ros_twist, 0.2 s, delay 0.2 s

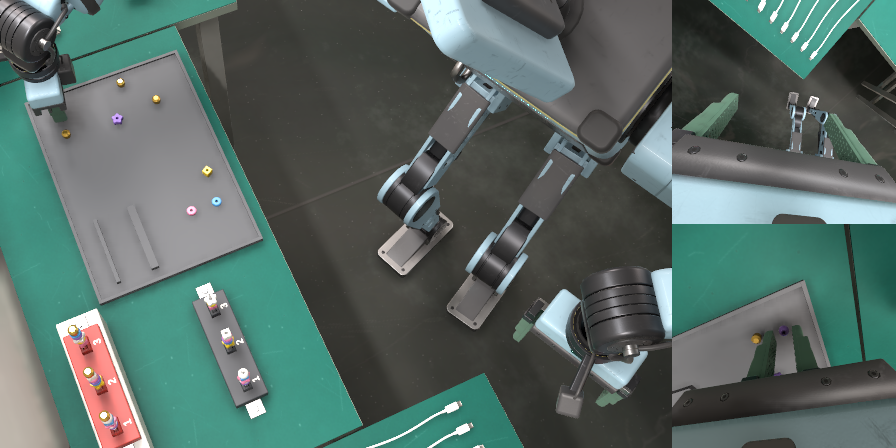R 524 -548 835, 0 0 -100, -57 -82 0, 22. L 426 284 1056, 0 0 -100, 0 -100 0, 110. Base. Camera 833 216 2099, -32 -22 -92, -64 76 4

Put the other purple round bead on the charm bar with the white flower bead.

right_twist: {linear: {x: -0.001, y: 0.000, z: -0.021}, angular: {x: 0.00, y: 0.00, z: 0.00}}
right_gripper: {position: 0.022}
left_twist: {linear: {x: 0.000, y: 0.000, z: 0.000}, angular: {x: 0.00, y: 0.00, z: 0.00}}
left_gripper: {position: 0.110}
cmd_vel: {linear: {x: 0.000, y: 0.000}, angular: {z: 0.00}}
